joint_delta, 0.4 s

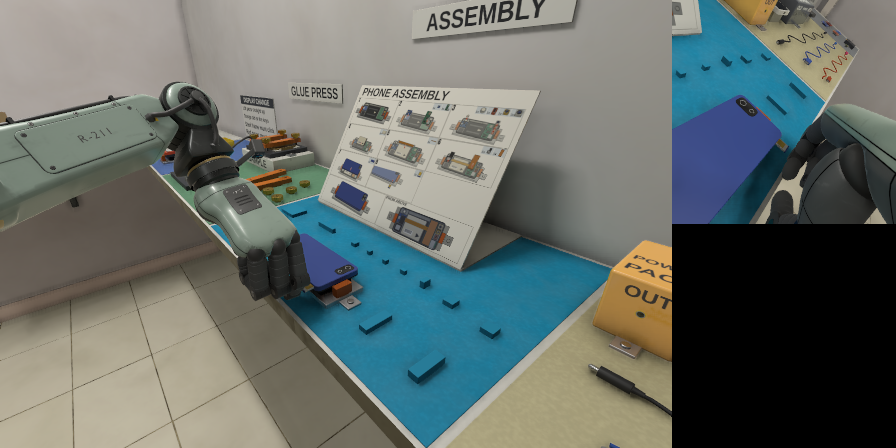R joints -42 -4 100 -37 -104 99, 415 139 15, 0 0 -100, 45 -89 0, 5, tips 22 39 129, 24 74 130, 8 52 89, -13 48 80. Torso joints 782. Camera 374 -263 301, 29 86 -43, 94 -34 -4

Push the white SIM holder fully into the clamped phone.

R508514484500506495500t500500500i500500500m500500500r500500500
